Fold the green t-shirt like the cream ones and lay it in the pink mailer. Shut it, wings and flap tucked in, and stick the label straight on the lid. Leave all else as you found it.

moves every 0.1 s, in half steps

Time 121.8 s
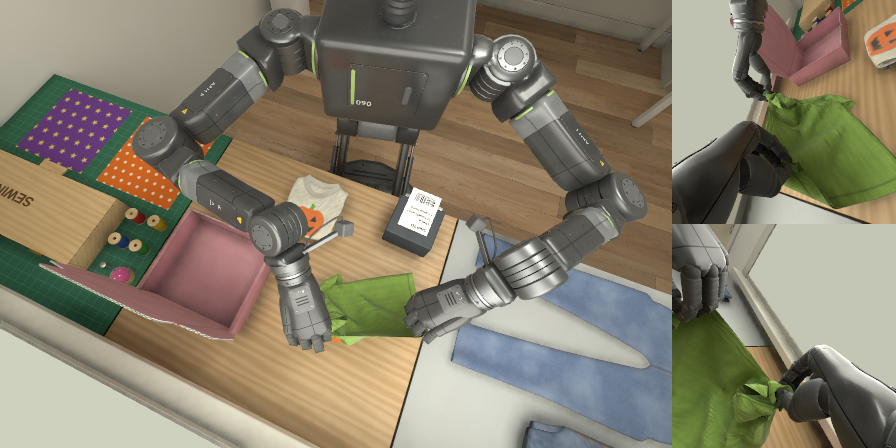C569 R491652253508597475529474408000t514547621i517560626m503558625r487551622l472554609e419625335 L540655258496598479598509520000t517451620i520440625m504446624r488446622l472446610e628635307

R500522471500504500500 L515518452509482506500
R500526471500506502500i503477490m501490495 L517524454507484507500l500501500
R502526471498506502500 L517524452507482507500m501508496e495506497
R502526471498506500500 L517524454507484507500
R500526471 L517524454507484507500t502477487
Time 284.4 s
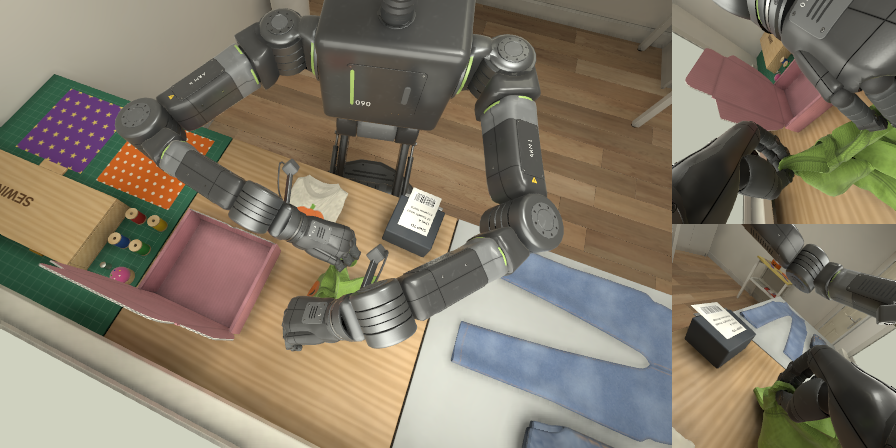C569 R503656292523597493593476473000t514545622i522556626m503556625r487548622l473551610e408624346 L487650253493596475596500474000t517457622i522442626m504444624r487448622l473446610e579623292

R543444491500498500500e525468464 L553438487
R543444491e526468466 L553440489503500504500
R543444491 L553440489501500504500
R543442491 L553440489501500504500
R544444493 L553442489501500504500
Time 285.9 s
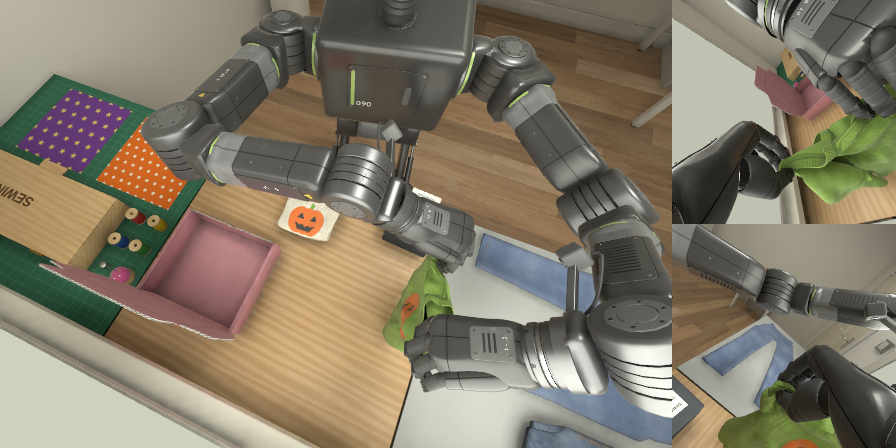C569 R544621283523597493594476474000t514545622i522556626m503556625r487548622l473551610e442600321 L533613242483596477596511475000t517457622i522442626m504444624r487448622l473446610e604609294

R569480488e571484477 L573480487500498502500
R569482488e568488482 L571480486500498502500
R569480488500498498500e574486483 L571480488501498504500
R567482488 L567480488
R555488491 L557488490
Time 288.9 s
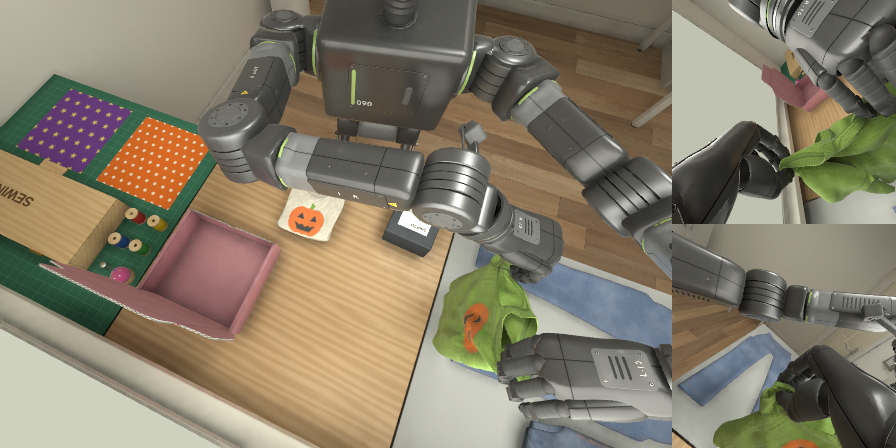C569 R567616278524597494594476476000t514545622i522556626m503556625r487548622l473551610e464595317 L556609237481596478596514477000t517457622i522442626m504444624r487448622l473446610e612607297

hold
hold
hold
hold
hold
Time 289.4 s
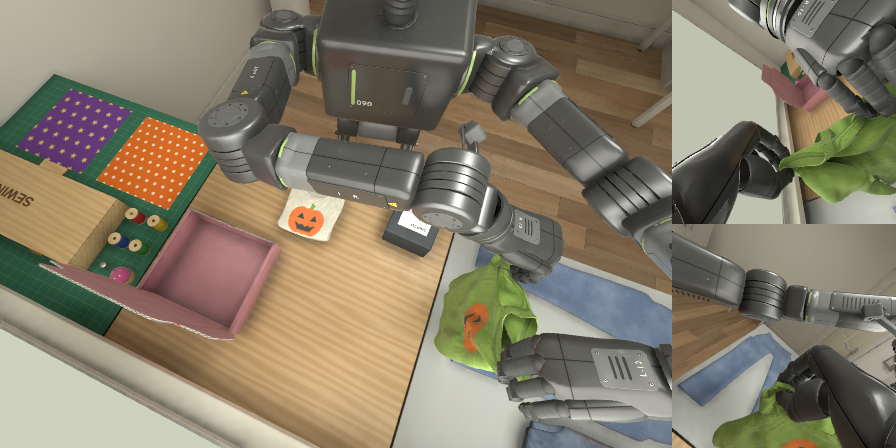C569 R567616278524597494594476476000t514545622i522556626m503556625r487548622l473551610e464595317 L556609237481596478596514477000t517457622i522442626m504444624r487448622l473446610e612607297

hold
hold
hold
hold
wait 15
R501518494e504500499 L501510496
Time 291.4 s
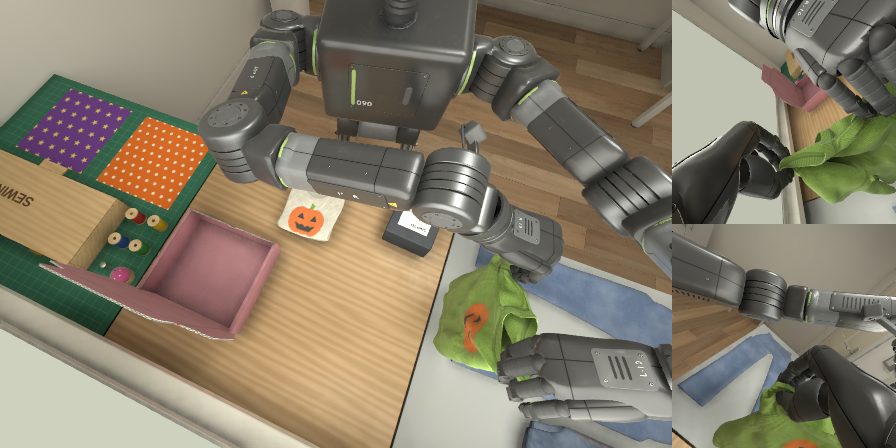C569 R567616278524597494594475476000t514545622i522556626m503556625r487548622l473551610e464595317 L556609237481596478596514477000t517457622i522442626m504444624r487448622l473446610e612607297

R505538485 L503522487e500504500
R507550476 L504530481
R506548478 L502528481
R493546487 L490534490
R479542498 L477538499499502496500
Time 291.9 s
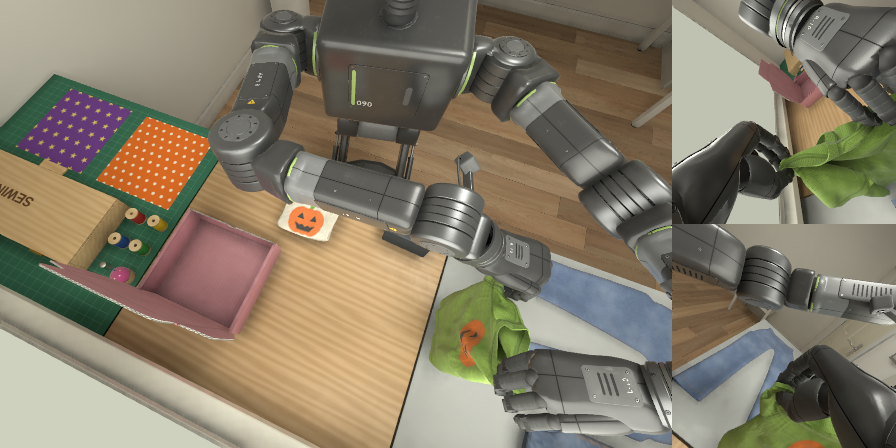C569 R568626273524597494594476476000t514545622i522556626m503556625r487548622l473551610e466600315 L557615233481596478596514477000t517457622i522442626m504444624r487448622l473446610e612609297

R470536504 L466540505499502494500
R466536505 L462540506499502494500
R461536510 L455542511499502494500
R454538515e449518508 L448542517
R447538521500502498500 L443540522497502496500
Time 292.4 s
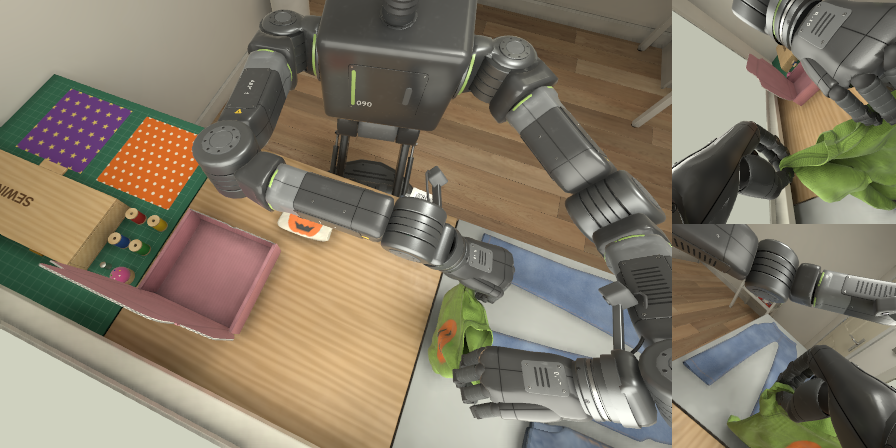C569 R560636274524597494594475476000t514545622i522556626m503556625r487548622l473551610e456605316 L548626234485596477596509475000t517457622i522442626m504444624r487448622l473446610e610615296

R443536522 L442540524497502496500
R446538523 L440538525499502494500
R445536521 L439540523499502494500
R444542524500500498500 L435544523499502494500e481516496
R438544525 L434552526
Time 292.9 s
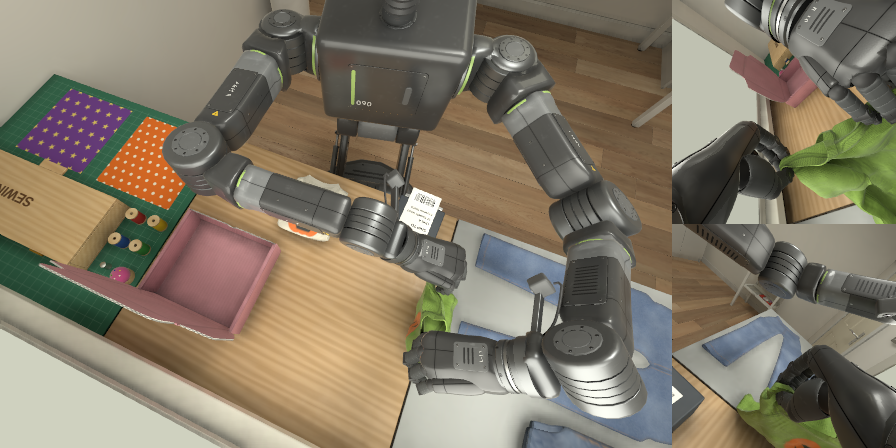C569 R547646279525597493593474475000t514545622i522556626m503556625r487548622l473551610e441611320 L533637239489596476596505473000t517457622i522442626m504444624r487448622l473446610e606620295

R438546527e439526529 L430552528501500496500
R436546527e437524533 L431554530501500496500
R436548527500500498500e442528534 L430552528499500494500
R438548527 L430554529499500494500
R440548527500500498500 L432554526501500494500
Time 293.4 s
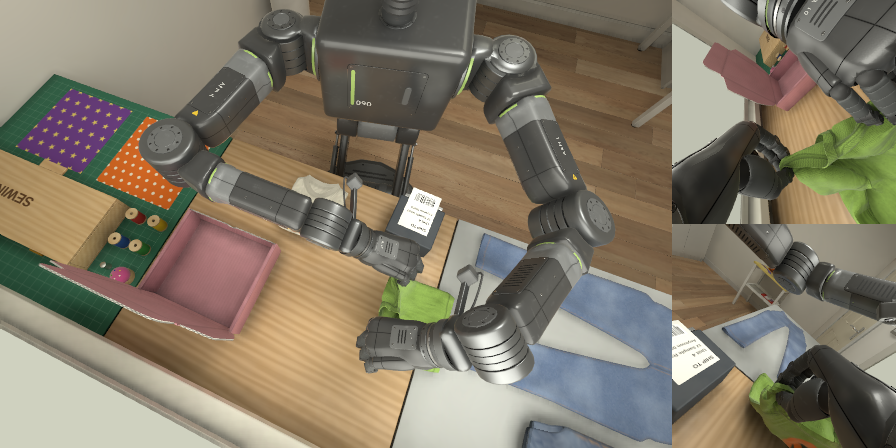C569 R531658285527596493593472475000t514545622i522556626m503556625r487548622l473551610e427618328 L517651245493597476596500473000t517457622i522442626m504444624r487448622l473446610e599626293

R446548525500500498500 L438556527501500494500
R446550525500500498500 L440556527501500494500
R448550525499500496500 L440556527501500494500
R448550523 L440558527503500493500
R451548522499500496500 L444554526501500494500
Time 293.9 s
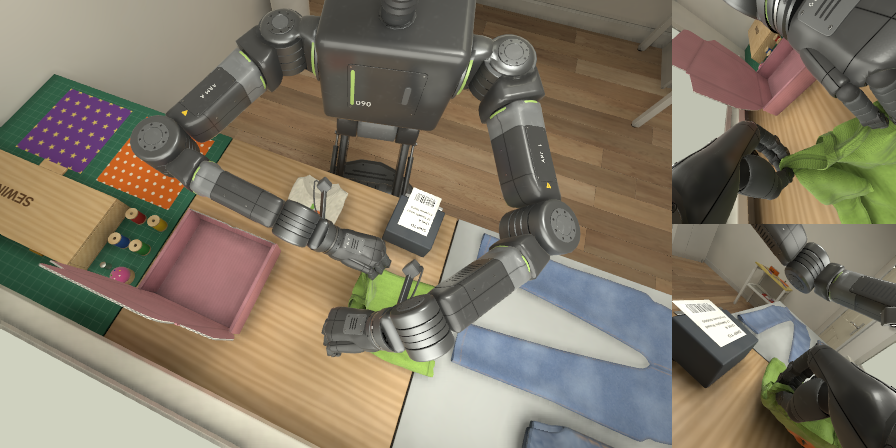C569 R518671291529595492592470475000t514545622i522556626m503556625r487548622l473551610e415627338 L502665251499597478596495473000t517457622i522442626m504444624r487448622l473446610e589631293

R467530517 L463536518501500496500
L485514507500500498500
L500498502
hold
hold
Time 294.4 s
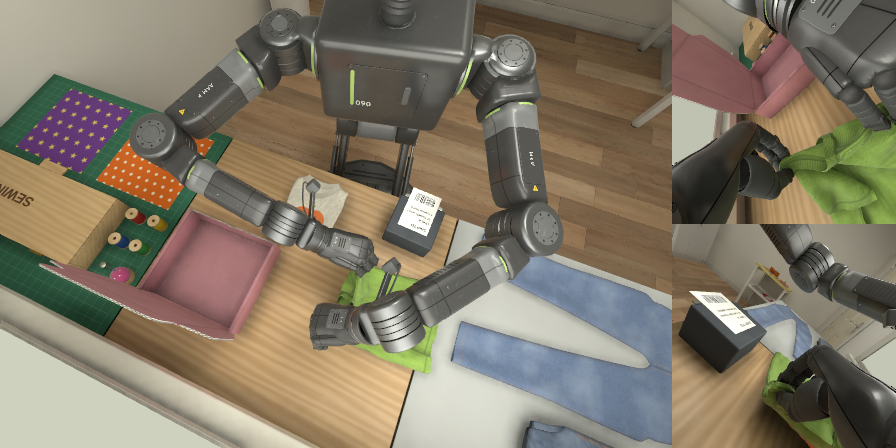C569 R514675293530595492592469475000t514545622i522556626m503556625r487548622l473551610e412630343 L497670253501598478596493473000t517457622i522442626m504444624r487448622l473446610e584633293

hold
hold
R504498499 L504498499
hold
hold
hold
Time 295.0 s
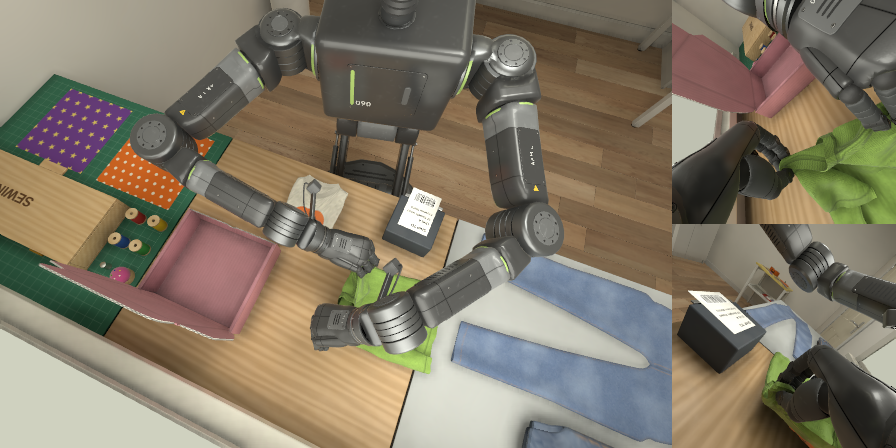C569 R514675292530595492592469475000t514545622i522556626m503556625r487548622l473551610e413630342 L497670253501598478596493473000t517457622i522442626m504444624r487448622l473446610e585633293

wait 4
R498502502 L498500502
R486514509e490502512 L482518510502500498500
R469530517 L461540518503500495500
R457540521 L446554523503500493500
R455542521 L444556524503498493500
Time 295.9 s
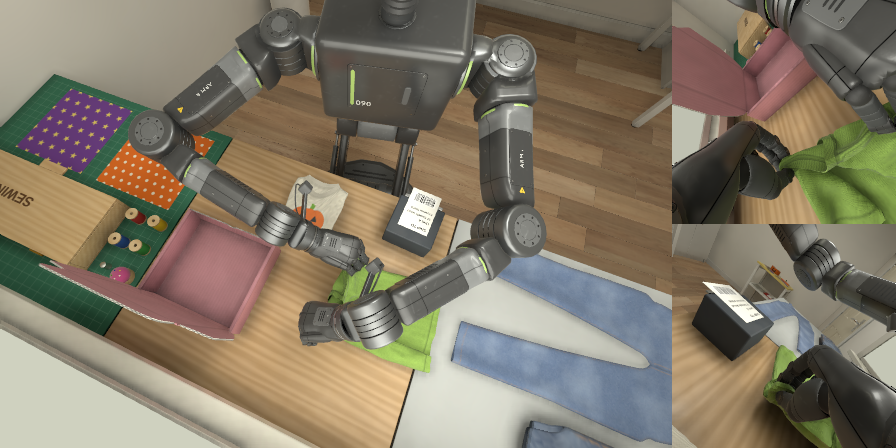C569 R508681295530595492592469475000t514545622i522556626m503556625r487548622l473551610e410632347 L490678256504598480596490473000t517457622i522442626m504444624r487448622l473446610e578635293

R459542519 L447558521504498491500e436510509
R460544516 L453558518506498491500
R470540512 L464550513
R479530508 L476534511502500498500
R493516504 L491516506
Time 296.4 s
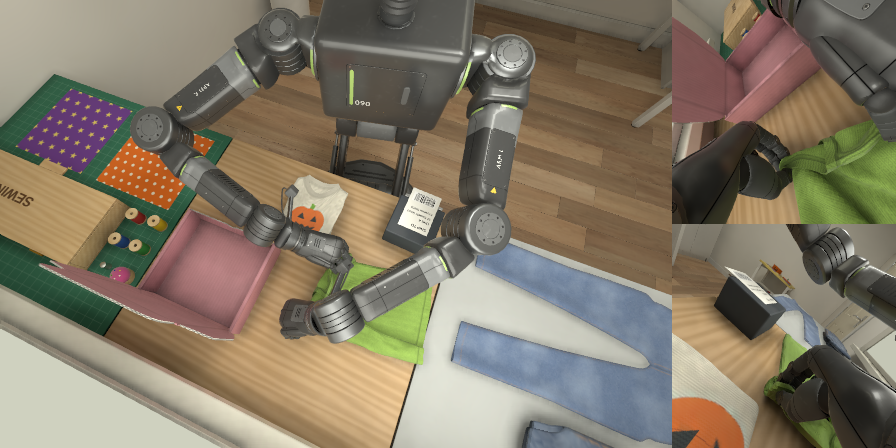C569 R500690298530595492592469475000t514545622i522556626m503556625r487548622l473551610e406637354 L480690259510598483595486474000t517457622i522442626m504444624r487448622l473446610e565638296

L498504502
L502498502498500500500
hold
hold
R502498502
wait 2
R504498501
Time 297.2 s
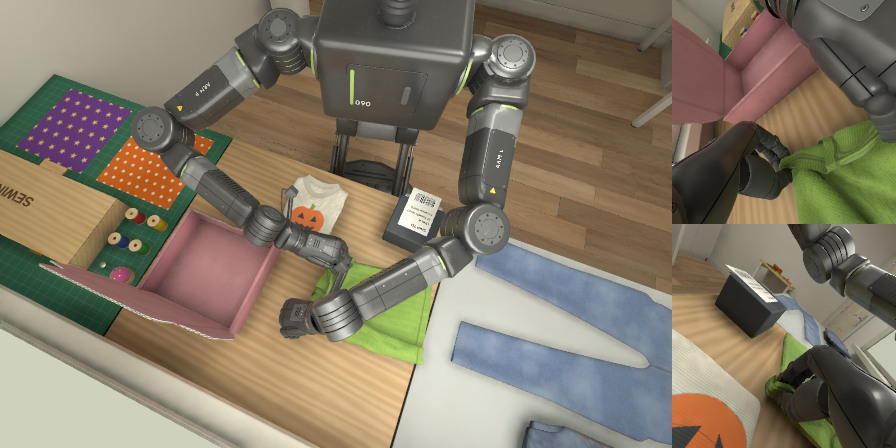C569 R500691298530595492592469475000t514545622i522556626m503556625r487548622l473551610e406638355 L480690259510598483595486474000t517457622i522442626m504444624r487448622l473446610e565639296

hold
hold
hold
R500498502501500506500t505525487i497479491m502490496r500501500 L500498502501500506500t500491497i499509497m500502499r500499500l500499500
R498496502503500514500t503513495i498488495m502495498r500504500l499504500 L496498503502500510500t499498499i499505498m500499500r500496500l499496500
R498496502504500518500t501494501i498501498m501503499r501508500l499513501 L496498503505500513500t499508502i499499500m500496501r500492500l500495499
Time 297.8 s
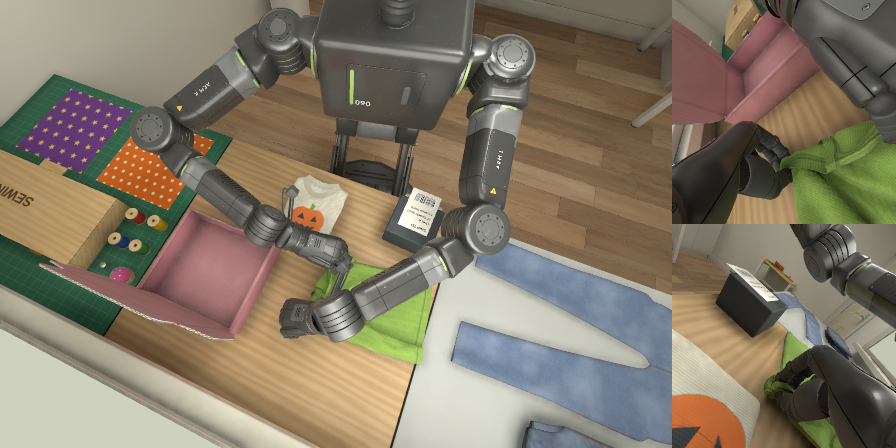C569 R500691298528596492592471475000t515545622i526555626m504556626r487549622l473551610e406636353 L480690260508598483596488474000t517457623i522442626m504444624r487448622l473446610e566640296

R496496503506500517500t500492502i496501499m500501499r500508500l500506500e506470478 L496496503505500513500t498509502l499493500
R496496503506500517500t501484502i497506499m500506499r500508499l500507500 L496498503505500513500t499515502i500493500m500492501r500491500l499490500
R495496503504500518500t500489502i498504500m500503500r500505500l501503499 L495496505503500514500t499506501i500497500m500498500r500497500l500495500
R495496503504500518500t500490500i499508500m500507500r500509500l501506499 L493496506503500514500t500507500i500494500m500494500r500493500l500493500
R491496504504500518500t500498500i500503500m500502500r500505501l500505500 L489496506503500514500t500501500i500499500m500499500r500498500l501498500
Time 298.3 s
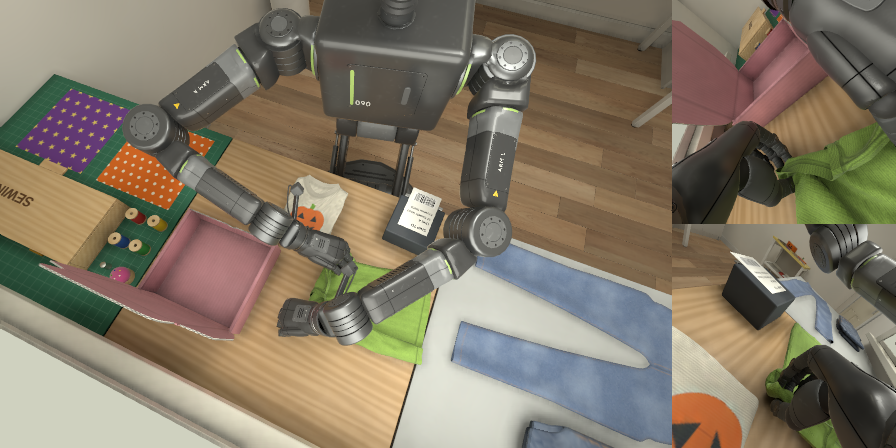C569 R498690298512599496596487474017t515530625i520562625m504562625r488561621l473563609e407630349 L477690260496599487596500474018t515470625i521437625m504437625r487437622l472435609e568643297

R489496504506500517500t500495500i501507500m500507500r500508500l500509500 L487496507503500514500t500506500i500494500m500494500r500493500l500493500
R488496502506500519500t500498500i501502500m500503500r500503500l500505500 L485496507503500514500t500501500i500498500m500499500r500499500l500499500
R488496502506500519500t500493500i500507500m500508500r500508500l500508500 L487496509505500513500t500506500i500493500m500494500r500494500l500494500
R489494504504500520500t500498500i500502500m500502500r500502500l500502500 L486496509505500513500t500501500i500499500m500499500r500499500l500499500
R487492505503500514500t500494500i500506500m500506500r500506500l500505500 L484492509502500512500t500506500i500494500m500494500r500494500l500494500
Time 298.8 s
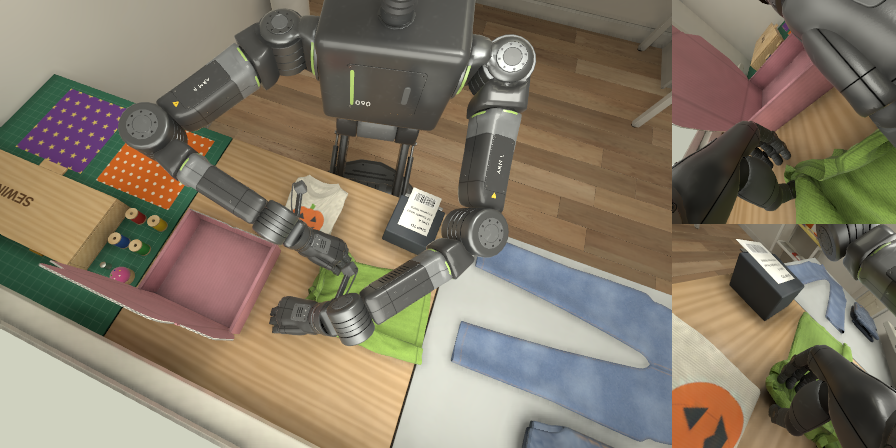C569 R494690299497600501596503474031t515524624i521570625m504570625r488571622l473573609e409625345 L473690262485598490596512474030t515476625i521430625m504430626r487430622l473428609e569646298

R487486505502500510500t500498500i500502500m500502500r500502500l500502500 L482490510502500512500t500501500i500499500m500499500r500499500l500499500
R486484503502500508500t500496500i500504500m500504500r500504500l500504500 L480488510502500512500t500504500i500496500m500496500r500496500l500496500
R488480502502500508500i500502500 L484486509502500510500
R492468502500504502500 L491468508501498504500
R496452503499508496500e488476513 L501450506500496498500
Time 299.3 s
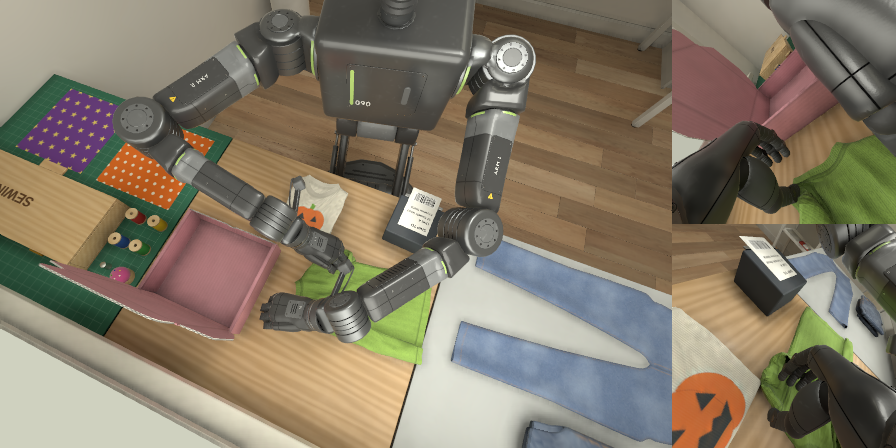C569 R491687300491600502596510474039t515520624i521574625m504574625r487574622l473576609e408622346 L469687264477597492594520474038t514480625i521426625m504426626r487426622l473424609e567648299

R496442503497510495500 L507438505499496496500e513464483
R498442502497512495500 L513440505499494496500e517464484
R500456502499518494500 L537448503501488496500
R505468503499524494500 L561458500502482498500
R505478505497528495500 L579468498504478497500
